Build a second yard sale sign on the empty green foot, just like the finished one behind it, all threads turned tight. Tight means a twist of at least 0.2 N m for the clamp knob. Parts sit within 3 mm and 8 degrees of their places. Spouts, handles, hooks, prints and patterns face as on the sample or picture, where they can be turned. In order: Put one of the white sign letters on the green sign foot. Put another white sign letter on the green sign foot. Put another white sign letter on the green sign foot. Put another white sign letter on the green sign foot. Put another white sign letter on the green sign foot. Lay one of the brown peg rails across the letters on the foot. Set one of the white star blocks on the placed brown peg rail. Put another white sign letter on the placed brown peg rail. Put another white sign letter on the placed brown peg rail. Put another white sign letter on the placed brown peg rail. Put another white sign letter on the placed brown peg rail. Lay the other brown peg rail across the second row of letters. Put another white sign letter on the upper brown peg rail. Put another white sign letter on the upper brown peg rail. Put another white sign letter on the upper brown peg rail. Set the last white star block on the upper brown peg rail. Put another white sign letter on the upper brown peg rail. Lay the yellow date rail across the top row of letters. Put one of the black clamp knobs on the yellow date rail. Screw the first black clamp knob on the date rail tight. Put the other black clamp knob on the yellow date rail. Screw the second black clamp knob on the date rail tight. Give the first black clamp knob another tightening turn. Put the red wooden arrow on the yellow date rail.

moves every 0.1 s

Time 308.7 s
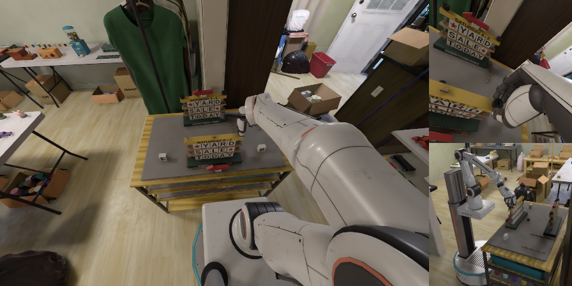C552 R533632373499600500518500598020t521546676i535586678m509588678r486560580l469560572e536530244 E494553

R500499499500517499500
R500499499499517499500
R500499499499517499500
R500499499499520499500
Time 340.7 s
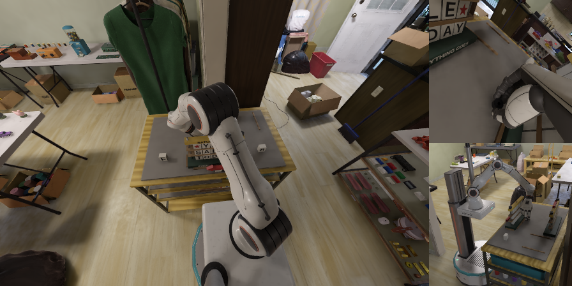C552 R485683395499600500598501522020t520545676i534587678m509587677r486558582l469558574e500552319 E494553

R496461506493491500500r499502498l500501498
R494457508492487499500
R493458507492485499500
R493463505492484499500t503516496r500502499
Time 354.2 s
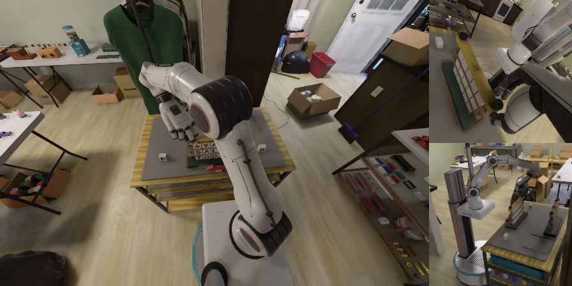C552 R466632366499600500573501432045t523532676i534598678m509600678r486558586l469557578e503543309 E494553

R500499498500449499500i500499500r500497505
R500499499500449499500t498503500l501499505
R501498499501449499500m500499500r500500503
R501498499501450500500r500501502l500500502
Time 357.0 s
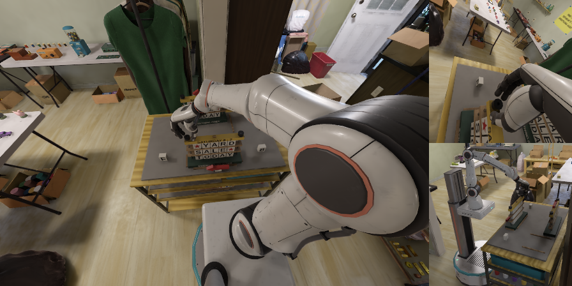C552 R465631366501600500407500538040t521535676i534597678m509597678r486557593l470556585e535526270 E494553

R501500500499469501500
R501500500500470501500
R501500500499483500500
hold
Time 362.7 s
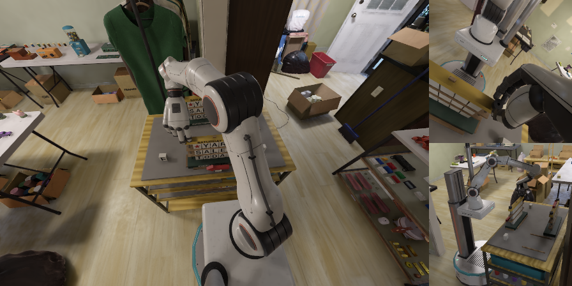C552 R466632366501600500510500400021t520544676i534587678m508585677r485561579l469560572e509543313 E494553

hold
R502500499500502501500t500499500i500502500m500502500
R501500499500503501500t500499500i500503500m500503500
Rt500496500i500506500m500506500r500500501l500500501
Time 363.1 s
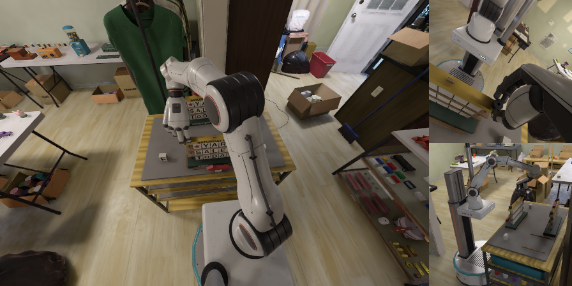C552 R466632365500600500506500400025t520542677i534589678m508588677r485561579l469560572e510543313 E494553

R502499499500485500500t501491500i500508500m500509500r500499502l500500504
R502499499500464500500t501493500r500497509l501497507
R500499499500453500500t501497500r500498505l502496508
R500499499500450500500r500498509l501497506
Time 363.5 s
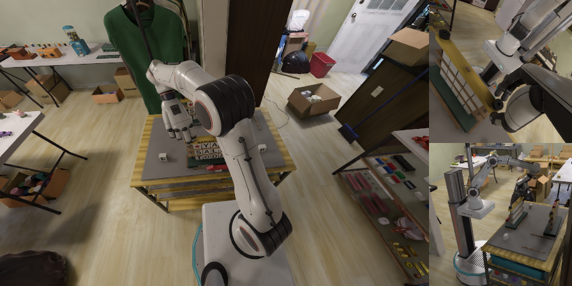C552 R466632366499600500548501412041t521534677i534597678m508596677r486559586l469557579e505544311 E494553

R501498498500449499500m501501500r500499507l500500502
R501498498500450499500t500501500l501500503
R500499499501450499500l501500502
R501499499501450499500r500500501
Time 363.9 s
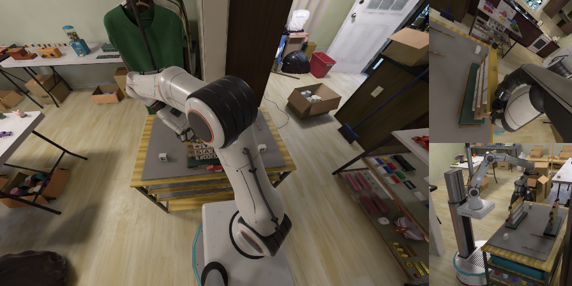C552 R466632366499600500595501469040t521536677i534597678m509597677r486557593l470556583e503539301 E494553

R501498498501448499500l501499502
R501497499501450500500
R500498499500450500500
R500498498500449500500
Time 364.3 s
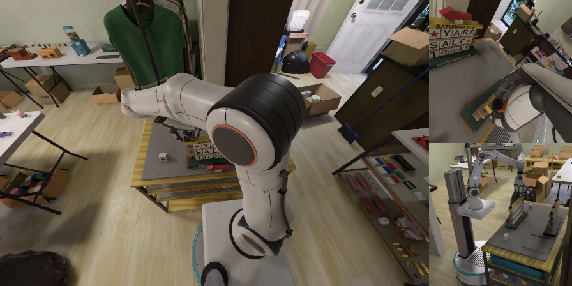C552 R466632366500600499590500544040t521536677i534597678m509597677r486557594l470555585e513531287 E494553

R501498498501449501500
R501498499501450501500
R501498499501450501500
R501498499501451501500
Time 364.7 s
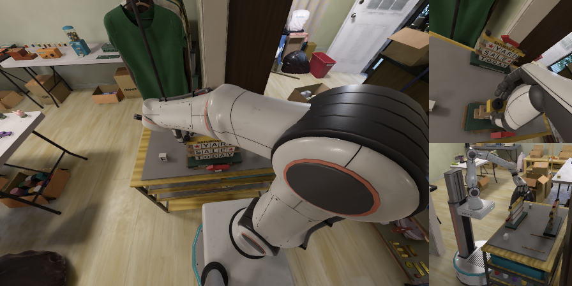C552 R466632366501600499534501594040t521536677i534597678m509597677r486557594l470555585e531527273 E494553

R501498499501458502500
R502497499501469502500
R502498499501476502500
R501498500501477501500
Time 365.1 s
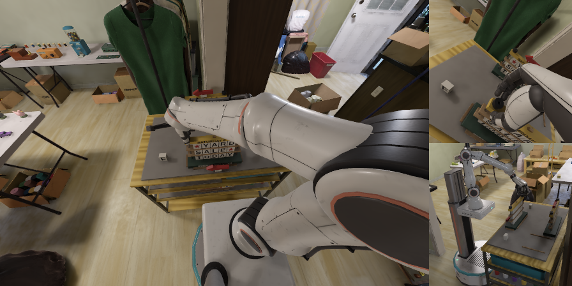C552 R466632365501600500478501598040t521536677i534597678m509597677r486557594l470555585e540526264 E494553

R501498501500478501500
R502498501500481501500
R502498501501483501500
R502498501501484501500
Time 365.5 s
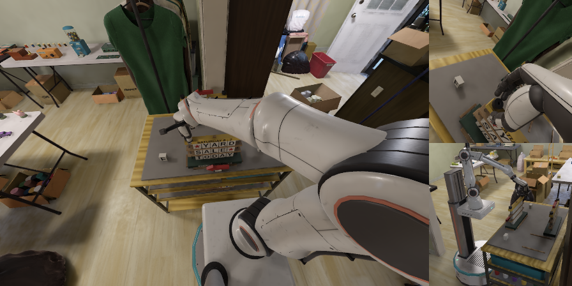C552 R466632365501600500450500587040t521536677i534597678m509597677r486557594l470555585e540527262 E494553

R502499501500484501500
R501499501499484501500
R501499500500484501500
R501499500500483501500
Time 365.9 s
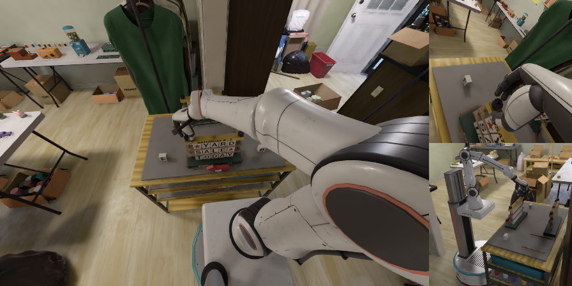C552 R466632365501600500430500572040t521536677i534597678m509597677r486557594l470555585e539527263 E494553

R502500500499482501500
R501500500499481501500
R501499500500481501500
R501499500500480500500
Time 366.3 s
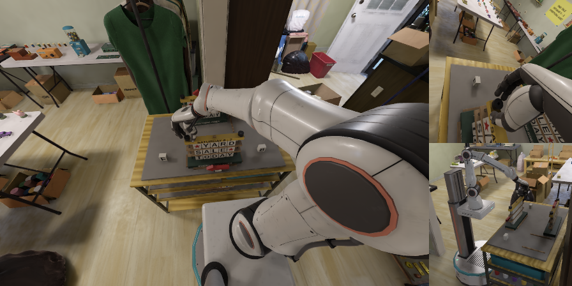C552 R466632365500600500415500552040t521536677i534597678m509597677r486557594l470555585e536526267 E494553

R501500501500475500500
R501501500499469500500
R501500500499468501500
R501500500499479501500
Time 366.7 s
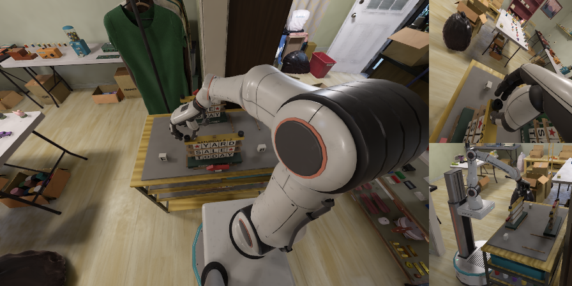C552 R466632366499600501400499507040t521536677i534597678m509597677r486557594l470555585e532527278 E494553

R502500500499492500500
hold
R501499499499500500500
hold
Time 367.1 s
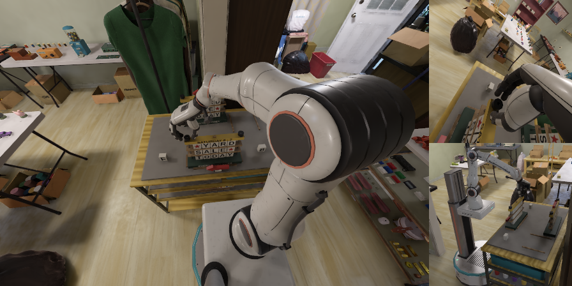C552 R466632366500600500400500504040t521536677i534597678m509597677r486557594l470555585e531527281 E494553

Rt500502500i500497500m500499500
R501500499500501500500t500508500i500491500m500493500
R501500499500502500500t500512500i500487500m500489500
R501499499500503500500t500511500i500488500m500489500
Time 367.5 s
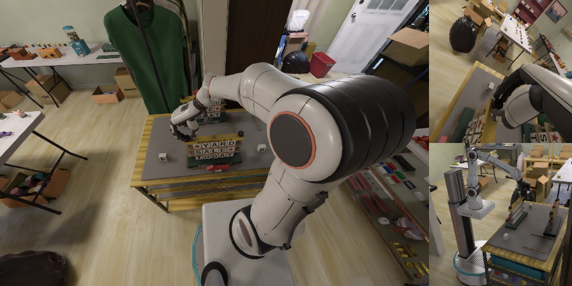C552 R466632366500600500400500506027t521542677i534589678m509591678r486557594l470555585e531527281 E494553

R501499499500503500500t500502500i500494499m500490500
R501499499500502500500t501504498i499497498m500501499l500500499
R501500499500502500500t502511496i498495497m499499498r500500496l500501497
R501500499500503500500t502517495i498492497m499497497l501500496
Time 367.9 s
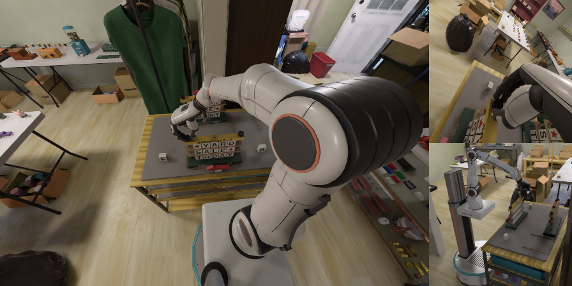C552 R466632365500600500401500510022t521544676i534587678m509588677r486557592l470556583e532527279 E494553

R501499499500504500500r500500496l501501496
R500498499501513500500i499491498m500494498r500500496l501501496
R500498499501523500500t503515496r500500496
R501498499501528500500m500495498r500501496l501501497
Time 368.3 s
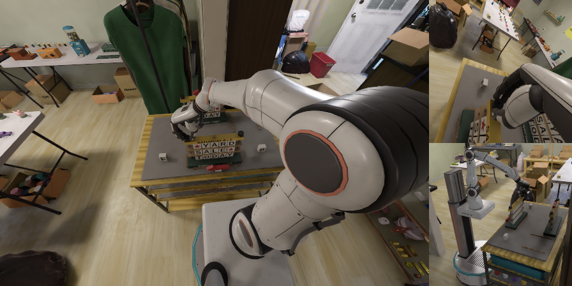C552 R466632365500600500406500534021t520544676i534586678m509587677r486557587l470557578e534527274 E494553

R501499499500528500500r500501496l500501497
R501499499501523500500
R501498499501518499500i498491497r500501496l500501497
R501498499501517499500
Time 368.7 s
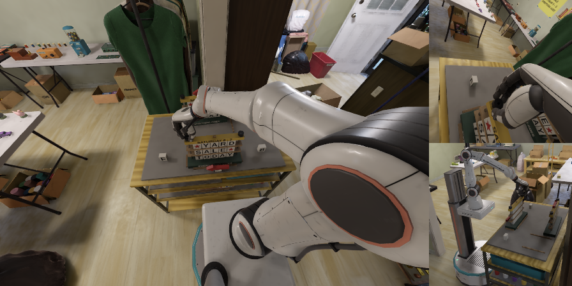C552 R466632365500600499420500561021t520545676i534587678m509588677r486558583l469558575e537526266 E494553

R500499499501517500500r500501497l500501497
R501498499501517500500
R501498499501517500500t504515496r499502498l500501499
R500499499500516499500
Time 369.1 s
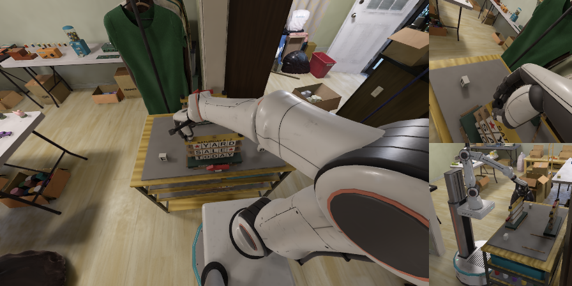C552 R466632365499600500441500581021t520545676i534587678m509588677r486560580l469559572e540527262 E494553

R500498499500516499500
R500499499500516499500
R500499499501516500500
R500499498500517499500
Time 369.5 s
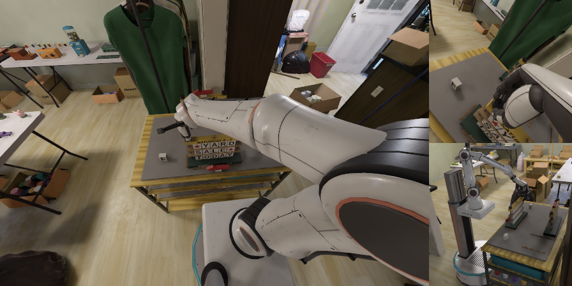C552 R466632365499600500463500593021t520545676i534587678m509588677r486560580l469559572e540527262 E494553

R500499498500517499500
R500499499500520499500
R500499499500526499500
R500499499500530499500
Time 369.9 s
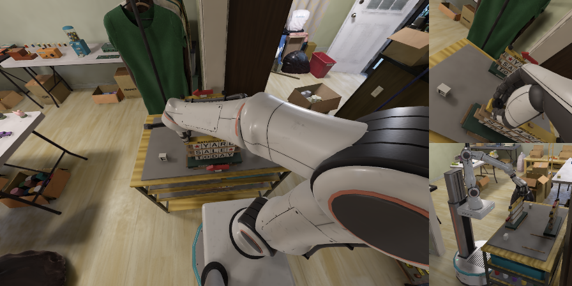C552 R466632365499600500498500600021t520545676i534587678m509588677r486560580l469559572e539526265 E494553

R500499499500532499500
R500499499500539498500
R501499499500546498500
R501500500500550499500
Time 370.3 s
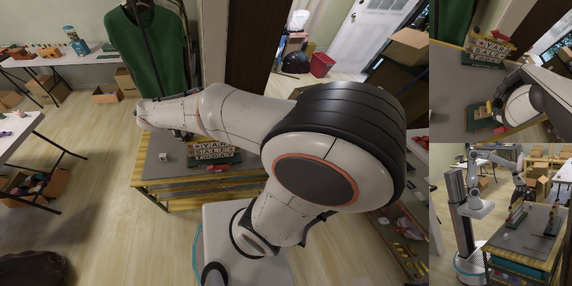C552 R466632365499600501557500582021t522545676i534588678m509588677r486560580l469559572e528527275 E494553

R501500500499552499500
R501499499499553499500
R501500499499554499500
R502500499498553499500
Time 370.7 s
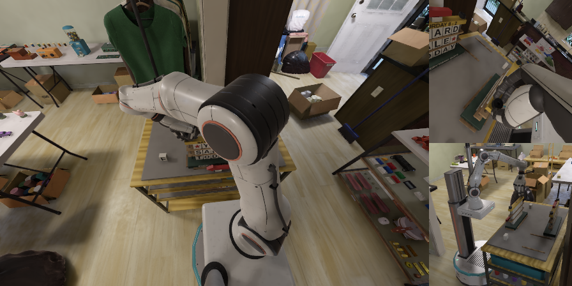C552 R466632365499600502597500525021t522545676i534587678m509587677r486560580l469559572e510533290 E494553

R502500499498553499500
R502500499499554500500
R502500499499553500500
R502500499499554500500
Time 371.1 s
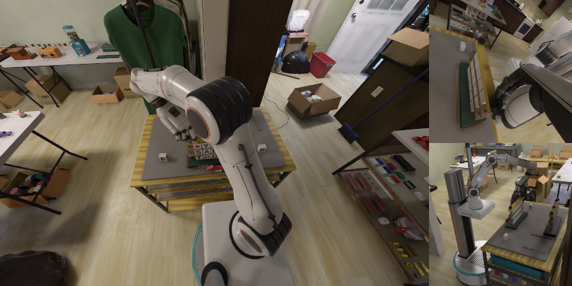C552 R466632365501600501579500439021t522544676i534587678m509587677r486560580l469559572e502542305 E494553

R502500499499553501500
R502500498499552501500
R502499498499549501500
R502499498499535501500t501515496i498490497m500497499r500501499
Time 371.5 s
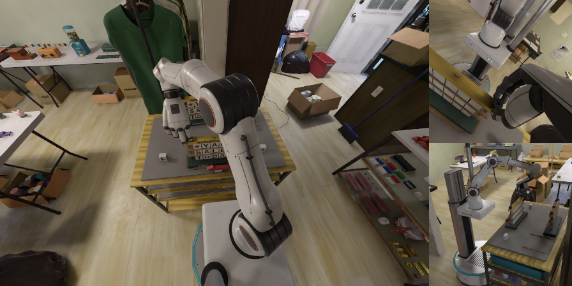C552 R466632365502600500516500401021t522544676i534587678m509586677r486560580l469559572e507544313 E494553

R502499498500514502500
hold
hold
R501499499500500500500
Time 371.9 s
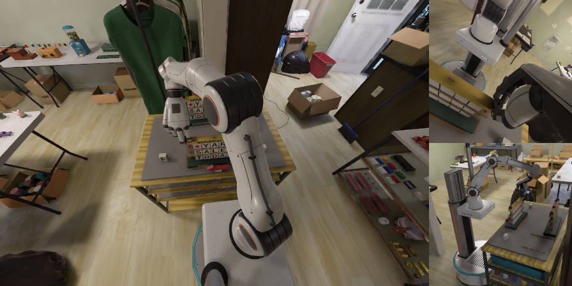C552 R466632366501600500510500400021t521544676i534586678m509587677r486561579l469559572e509543313 E494553

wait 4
R501499499
hold
hold
hold
R501499498500501500500t501510497i499494498m500498499
R502499498500501501500t500502500i500499500m500499500
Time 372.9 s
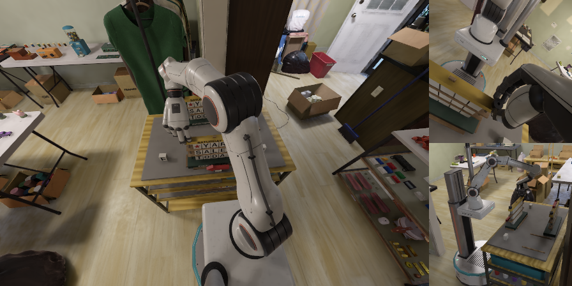C552 R466632366501600500509500400021t521544676i534587678m509587677r486561579l469559572e509543313 E494553

R502500498500502501500t500499500i500501500m500501500
R501500498500503500500t500499500i500502500m500502500
R501500498500503500500t500499500i500503500m500503500
R502499499500499501500t500498500i500503500m500503500
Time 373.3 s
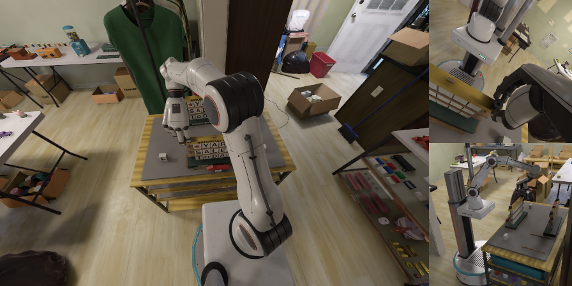C552 R466632365500600500506500400025t521541677i534588678m509588677r486561579l469559572e509543313 E494553

R502499499500481501500t500493500i500509500m500508501r501498503l500498503
R501499498500461500500t501492500r501499505l500497504
R500499498500452499500t501496500r501496507l500497508
R500499499500449499500m500502500r499498508l501500505
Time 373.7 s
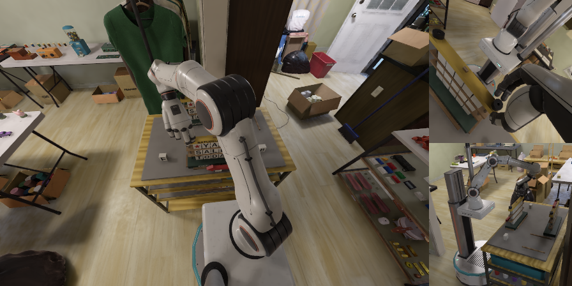C552 R466632365499600500543501410040t521534677i534597678m509596678r487559583l468557576e504544311 E494553

R501499499500449499500t500502500r499499506l501500504
R501499499500450499500r499500506l501500502
R501498499501449499500r500500503l500500502
R501498499501449499500r500500503l500500502
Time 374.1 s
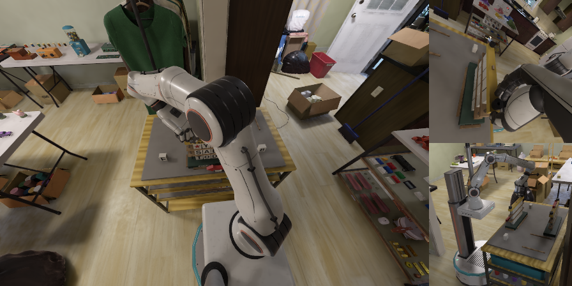C552 R466633365499600500597501474040t522536677i534597678m509597678r486557592l469556581e503539300 E494553

R501498499501450499500r500500502l500500502
R501498499500449500500
R501498499500448500500l501499501
R501498499501449501500l501499501
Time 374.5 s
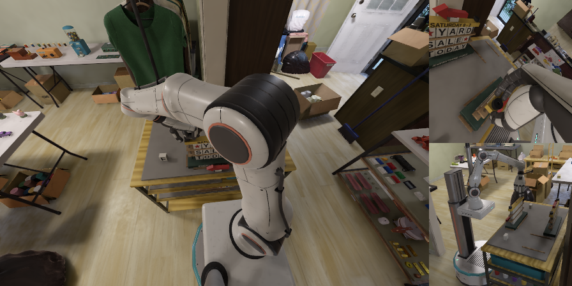C552 R466633366500600499587500549040t522536677i534597678m509597678r486557594l469556583e514531286 E494553

R500498499501450501500
R501498498501449501500
R501498498501451501500
R501498499501452502500
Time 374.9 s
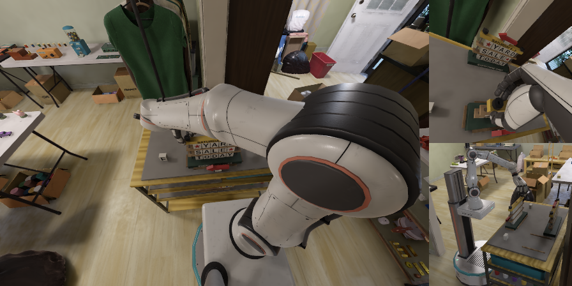C552 R466633365501600499538501592040t522536677i534597678m509597678r486557594l470555584e532526272 E494553

R501497500501461502500
R502497500501472502500
R501498500501476502500
R501499500501477501500
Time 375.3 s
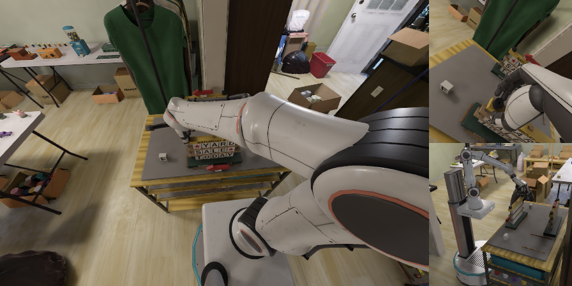C552 R466633365501600499480501598040t522536677i534597678m509597678r486557594l470555584e540526264 E494553

R502498500501479501500
R502498501500482501500
R502498501500483501500
R501499501500484501500
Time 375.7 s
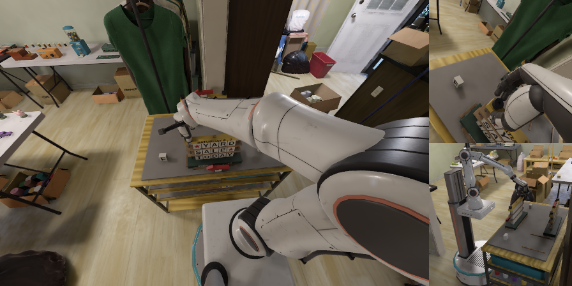C552 R466633365501600500452501588040t522536677i534597678m509597678r486557594l470555584e540527262 E494553

R502499501500484501500
R502499501500484501500
R501498501500484501500
R501499500500483501500
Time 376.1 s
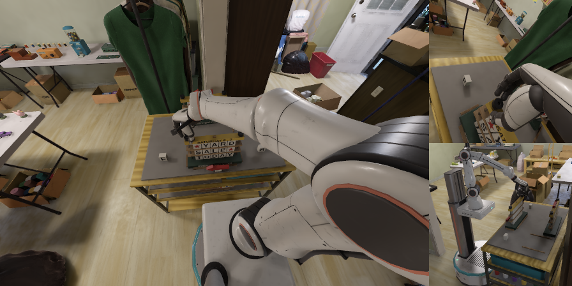C552 R466632365501600500434501575040t522536677i534597678m509597678r486557594l470555584e539527263 E494553

R501500500500481501500
R501500500500481501500
R501499501499481501500
R501500500499480501500
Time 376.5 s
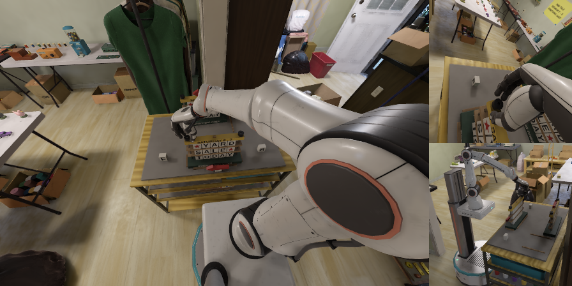C552 R466632365500600500414500550040t522536677i534597678m509597678r486557594l470555584e536526268 E494553

R501500500500474500500
R501500500500468500500
R502500501499470500500
R502500500498482500500
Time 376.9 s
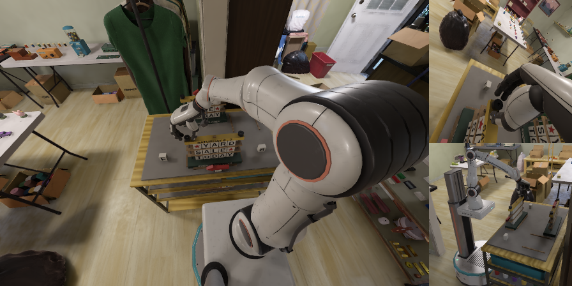C552 R466632365500600501400500510040t522536677i534597678m509597678r486557594l470555584e532527279 E494553

R501500499499494500500
hold
hold
hold
Rt500501500i499499500
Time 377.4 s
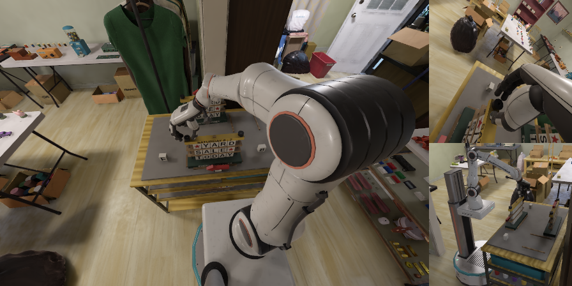C552 R466632365500600501400500504040t522536677i534597678m509597678r486557594l470555584e531527281 E494553

R501499500500501500500t500507500i499493500m500494500
R501499500500502500500t500512500i500487500m500488500
R501499499500503500500t500512500i500487500m500488500
R501500499500503500500t500501500i500499500m500501500
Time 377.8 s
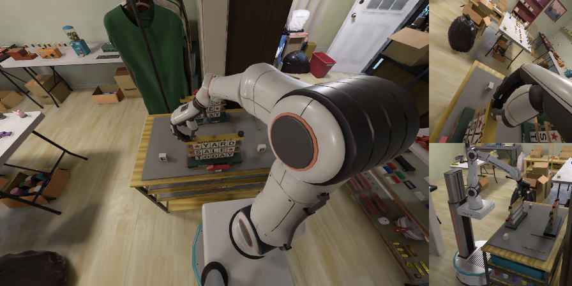C552 R466632365500600500400500507023t521543677i534587679m509588678r486557594l470555584e532527280 E494553

R501500499500503500500t501503498i499502499m500502499r500500499l500500499
Rt501510496i499499498m499499497r500500496l501501497
R501499500500502500500t501512496i499496498m499495498l501501496
R501499500500505500500t501506498i500498499m500498499r500500496l501501496
